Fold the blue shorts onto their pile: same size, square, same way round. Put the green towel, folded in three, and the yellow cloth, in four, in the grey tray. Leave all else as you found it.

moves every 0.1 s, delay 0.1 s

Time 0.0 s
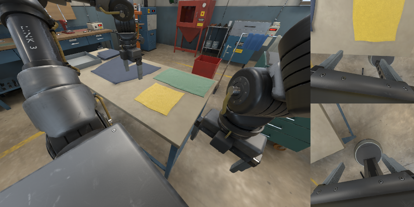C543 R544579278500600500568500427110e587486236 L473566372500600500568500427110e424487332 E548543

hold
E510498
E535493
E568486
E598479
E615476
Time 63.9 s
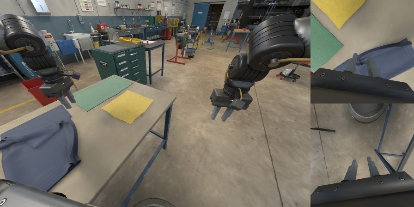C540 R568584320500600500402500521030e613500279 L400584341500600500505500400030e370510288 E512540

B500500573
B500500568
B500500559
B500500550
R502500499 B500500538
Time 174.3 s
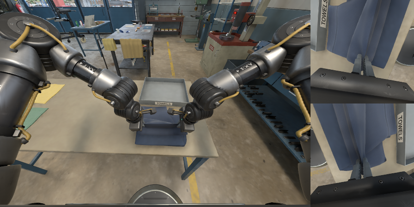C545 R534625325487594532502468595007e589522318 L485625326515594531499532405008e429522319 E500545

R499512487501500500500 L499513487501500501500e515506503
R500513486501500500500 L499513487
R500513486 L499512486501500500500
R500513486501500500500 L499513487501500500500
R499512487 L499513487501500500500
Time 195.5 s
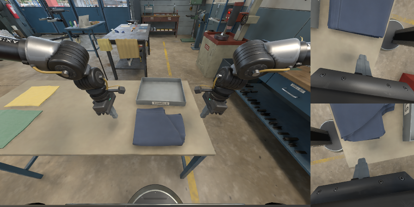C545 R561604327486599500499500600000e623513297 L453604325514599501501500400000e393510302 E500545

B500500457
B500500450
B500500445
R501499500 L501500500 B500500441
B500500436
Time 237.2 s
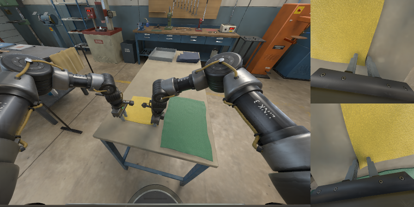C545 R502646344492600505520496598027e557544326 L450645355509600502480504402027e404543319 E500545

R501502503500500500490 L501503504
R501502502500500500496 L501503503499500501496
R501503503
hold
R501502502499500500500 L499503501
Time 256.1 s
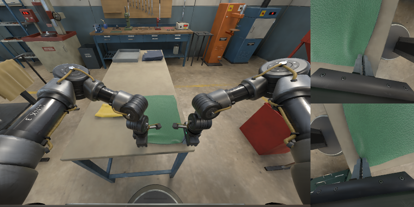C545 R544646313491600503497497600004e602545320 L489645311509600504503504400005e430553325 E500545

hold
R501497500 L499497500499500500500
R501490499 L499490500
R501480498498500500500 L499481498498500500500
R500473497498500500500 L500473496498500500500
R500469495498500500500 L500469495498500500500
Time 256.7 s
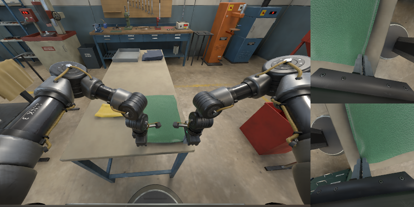C545 R544640312491600502497498600004e603540318 L489640310509600502503502400005e429547324 E500545

R500469495498500499500e501471493 L500468496498500500500e499472498
R500469496497500500500e502470492 L499469496497500501500e497472496
R500469496497500500500 L500469496497500500500e496473495
R500469496497500500500 L500469495497500500500
R500469495 L500469496
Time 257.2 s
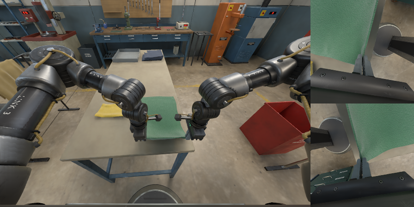C545 R544625310491600498497502600004e605526314 L489625308509600499503498400005e427534322 E500545

R500469497498500500500 L499469497498500500500
R500470499497500500500 L500470499497500500500
R500470500 L500469500
R500471500498500500500 L500470500498500500500
R500475500498500499500 L500475500498500500500
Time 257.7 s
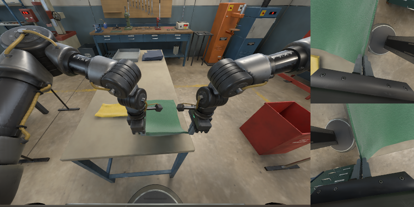C545 R544609309491599495497505600004e607515309 L489609308509599495503495400005e424523319 E500545

R500481500 L500482500
R500490500 L500491500
L500497500500500500490
L500500500
hold
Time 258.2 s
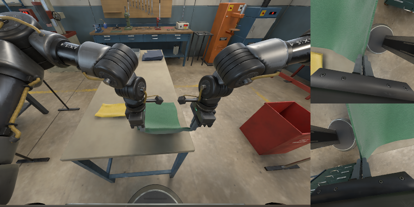C545 R544602309492599493497507600004e608512307 L489603308509599494503493400005e423520318 E500545

hold
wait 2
R498498496499500500500 L498498496499500500500
R496496492498500500500 L496496492498500500500
R493497489497500500500 L493497489497500500500
R492500489 L492500489
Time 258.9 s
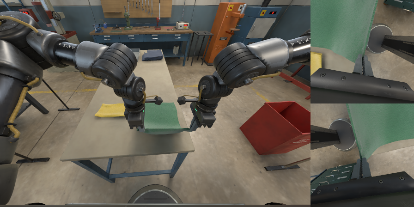C545 R543602307492599491497508600004e606511307 L488602306509599492503492400004e421519317 E500545

R494509496e493503506 L494509495
R496518504e493510509 L496518503
R498524508e494515511 L497524508
R498524510501500500500 L498524510
R498522512 L498521512502500500500
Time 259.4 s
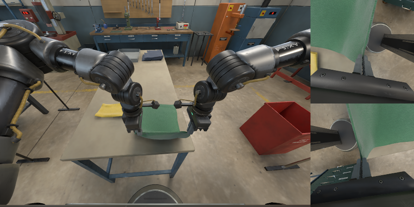C545 R541609307492599490497510599004e603516311 L485609306509599491503490401004e420526319 E500545

R497519514502500500500 L497519514
R498518516502500500500 L497518516503500500500e499511503
R498518517503500500500 L497519518e500509502
R498518518503500500500 L498518519503500500500e499511503
R498517518 L498517518e499513503
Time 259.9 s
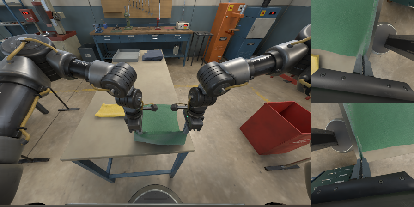C545 R539619315492599494497506600004e600523316 L484619313509599494503494400004e420532321 E500545

R498516519503500500500 L498516518503499500500
R498516519503500500500 L498516519503499500500
R499516520503500500500 L498516519503500500500
R499516520503500500500 L498516520503500500500
R498516519 L498516519
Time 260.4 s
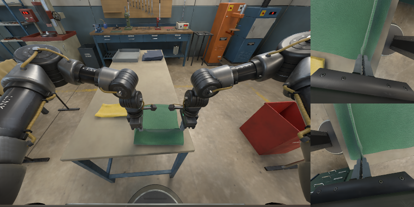C545 R538627325492600498496502600004e598530319 L483627323509600498503498400004e419539322 E500545

R498516518 L498516519502500500500
R498516518 L498516518
R499516518 L498516518
R499513515 L499513515
R499509511 L499510511
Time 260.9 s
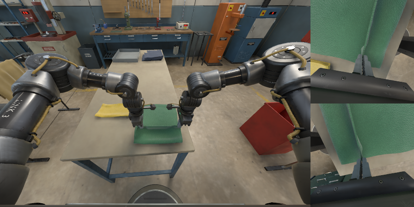C545 R538635334492600499497501600004e595537321 L482635332509600500503500400004e420545323 E500545

R499505505 L499505506
hold
hold
hold
R500499500501501500500
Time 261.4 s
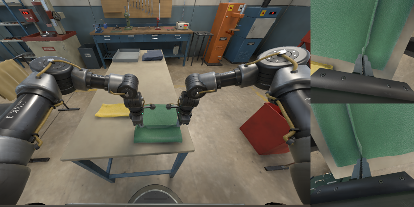C545 R537637336492600499497501600004e594538321 L482637334509600500503500400004e420546323 E500545

R500500501
R499501502 L499501501
R498503503 L498503504
R497506506 L496506507
R496508508e494502502 L495508509
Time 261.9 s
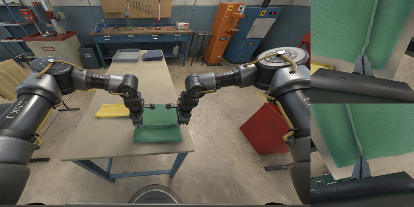C545 R536638337492600500497500600004e593539322 L481638336509600500503500400004e420546323 E500545

R495509509 L495509510500501500500
R495508509 L495509510
R496506508 L496507508e502502500
R498505505500501500500 L497505506e502500500
R499503502
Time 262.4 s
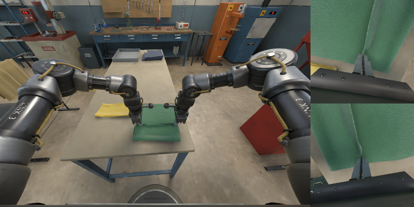C545 R534641341492600500498500600004e590540323 L479641340509600500502500400004e420547323 E500545

hold
hold
hold
R500500503500500500536 L500500503500500500536
R500500507 L500500506
R500499508 L500500508
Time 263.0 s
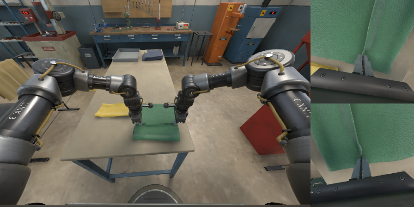C545 R534642342492600499498500600011e589541323 L479641342509600500502500400004e420547323 E500545

R500499508 L500500508
R500499508 L500499508
R500500507 L500499507
R500500505
hold
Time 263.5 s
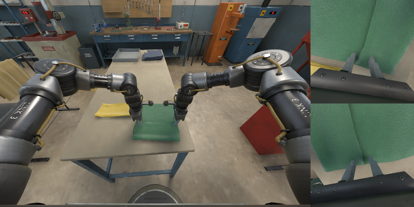C545 R534641346492600499498500600040e588541323 L479641345509600500502500400040e421547323 E500545

L500500500
hold
hold
R500495505 L500496506
R499491512 L500492513
R498489521 L500489522500501500500
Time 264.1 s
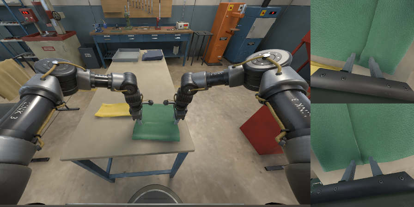C545 R534640348492600500498500600040e587540323 L479640347509600500502500400040e422547324 E500545

R498491527500501500500 L499490529
R498493532 L499493534500501500500
R499496534499501500500 L499495536
R498497534499501500500e476501504 L498496536499501500500
R499498533 L498497536
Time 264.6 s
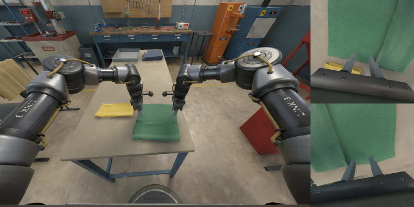C545 R533637363491600498500502600040e579540325 L478637364509600499500499400040e430545324 E500545

R498501534500501500500 L498502535
R499506534499501500500 L498507534500501501500
R499510534 L498511534
R499513533 L498513533500500500500e553528495
R499511527 L499511528e548530492
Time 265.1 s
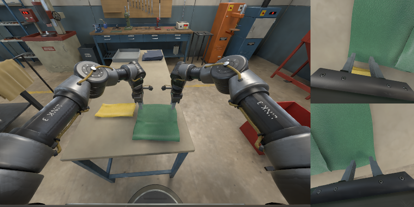C545 R532641380491600497501503600040e561549326 L477641380509600497499497400040e451554324 E500545

R498507520e464529496 L500507521
R499503511e477520497 L500503511
Re490509499 L500501504
hold
hold
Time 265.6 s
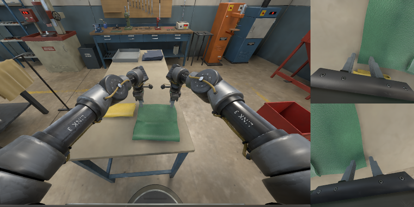C545 R532643386491600498501502600040e552557325 L477643386509600498499498400040e460561322 E500545

hold
hold
R500503500 L499503500
R500507500 L499507500
R500510500 L500509500
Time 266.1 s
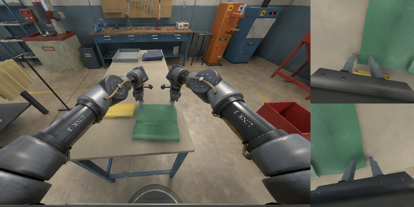C545 R532644386491600498501502600040e551558325 L477644386509600498499498400040e460562322 E500545

R500509500 L500509500
L500506500
R500503500
hold
hold
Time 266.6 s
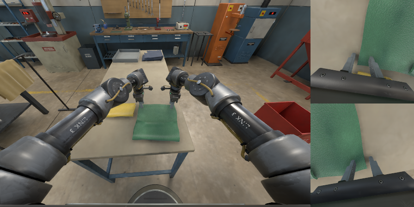C545 R532646386491600498501502600040e550560325 L477646386509600498500498400040e461564322 E500545

R499503499500500500487 L500503499500500500487
R499503498 L500503498
R499503497 L500503497
R500503498 L500503498
R500503499 L500503498
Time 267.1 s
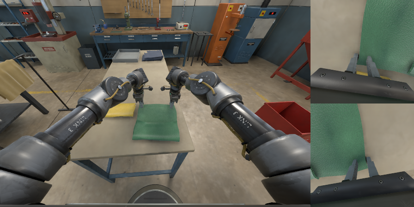C545 R532646385491600498501502600027e552559325 L477646385509600498500498400027e460563323 E500545

R500503498 L500503498
hold
hold
hold
R500503498499500500490 L500503498499500500490
R500503497499500500490 L500503497499500500490
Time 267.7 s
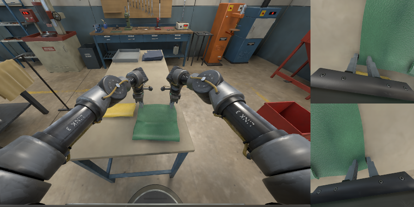C545 R532646384491600498501502600027e553558325 L476646385509600498500498400027e459562323 E500545

R500503497500500500490 L500503497500500500490
R500503497 L500503498500500500495
R500504498500500500494 L500503497
R500503498
L500503498
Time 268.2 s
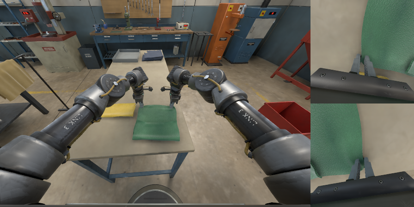C545 R532645383491600498501503600013e555557326 L477646383509600497500497400013e457561323 E500545

L500503499
hold
hold
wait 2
R500503498500500500493 L500503498500501500493
R500503497500500500493 L500503497500501500494
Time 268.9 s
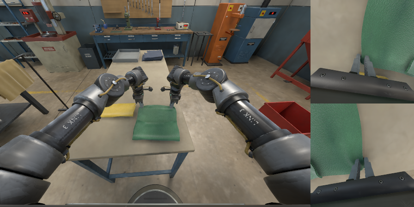C545 R532645383491600498501502600013e556556326 L477646383509600497500497400013e457560323 E500545

R500503496500500500493 L500503497500500500494
R501504497 L499503497
L499503498
hold
L500503500500500501490
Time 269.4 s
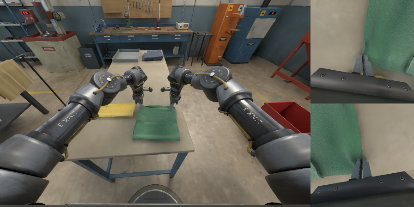C545 R531645382491600498501502600005e559555326 L477645382509600498500498400006e454559324 E500545

hold
hold
hold
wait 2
R501499497 L499499498
R501494494 L499493495
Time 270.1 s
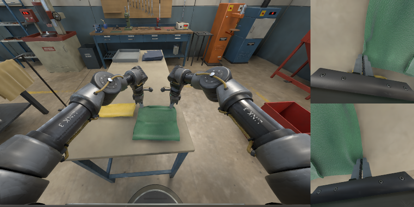C545 R531645381491600498501502600005e559555326 L477645382508600498500498400005e454559324 E500545

R501486492 L499486492
R500479490 L499479489
R499476485501500500500 L499477486501500500500
R499479482 L499479483
R500481481501500500500 L500480481501501499500
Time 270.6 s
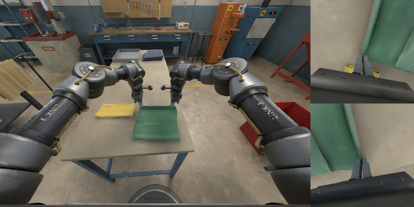C545 R531636375491600499501501600005e569546326 L476636376508600499500499400005e441549325 E500545

R500482481e520481497 L500481481
R500482481e520481496 L499481481
R499482480501500500500 L499482481500500500500
R499485479 L499485480501500500500
R499489477 L499489477
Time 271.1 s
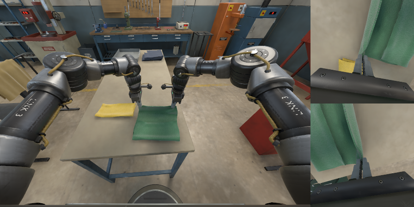C545 R531628365491600501501499600005e579538325 L476627366509600500499500400005e428542324 E500545

R500492476500500500500 L499492476e483492497
R500493475 L499493476501501500500e485487496
R500493474501501500500 L500494475e486484495
R499494474 L500494474
R499498474 L499498475500500500500
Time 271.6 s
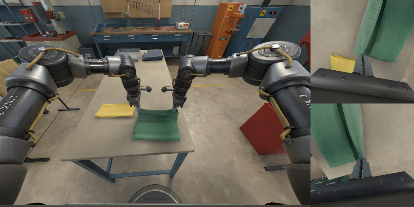C545 R531624353492600502502498600005e587534323 L476624354509600502498502400005e420536322 E500545

R499503475500500500500 L499502476
R499506475 L499506476501501500500
R500507475501500500500 L499507475
R499507474e506501499 L500507475
R499508474e505501499 L499508475
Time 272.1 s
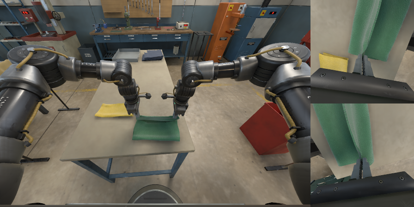C545 R531626340492600504502497600005e591536322 L476626341509600503497503400004e415538321 E500545

R499510476 L500511477
R499514478 L499514478
R499515479 L500515479
R500515479500501500500 L499515480e499507501
R500512482 L500513482
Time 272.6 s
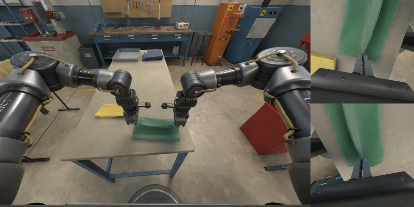C545 R531632329492600504503497600005e592539322 L475633330509600503498503400004e413542321 E500545

R500509486 L500509487
R500505493 L500505493
hold
hold
hold
R500500499 L500500499501501500500
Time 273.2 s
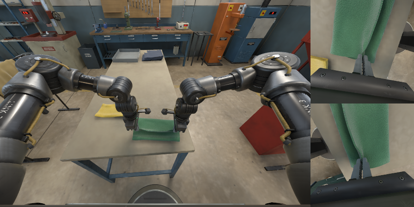C545 R531635325492600504503497600005e592542323 L476635327509600503498503400004e413544321 E500545

hold
R500502499500499500500 L500501498500500500500
R500503499 L500503497
R500505497499499500500 L500505495499498500500
R500505496499498500500 L500506493
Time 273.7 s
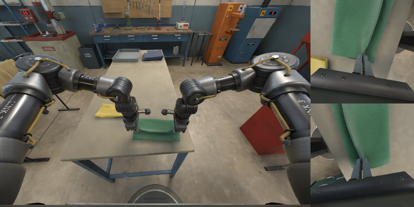C545 R531636325492600504502497600005e592542323 L476636326509600503497503400004e413544322 E500545

R500506495 L500506492500498500500
R500506496500498500500 L500506492500498500500
R500505496499498500500 L500505493499498500500
R500504497 L500504495
L500502497
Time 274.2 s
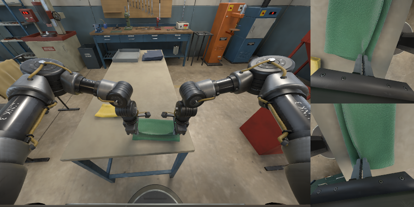C545 R531639323491600502499498600005e592545323 L476639323509600502501502400004e414547322 E500545

hold
hold
R500499497500500500535 L500499497500499500536
R500499494 L500499494
R500499492 L500499492500500500500
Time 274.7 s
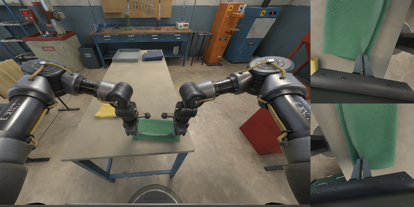C545 R531639322491600501499499600005e592545323 L476639321509600502502502400009e414547322 E500545

R501499492 L500498491
R501498492 L500498491
R500498493 L500499492
R500499495
L500500498
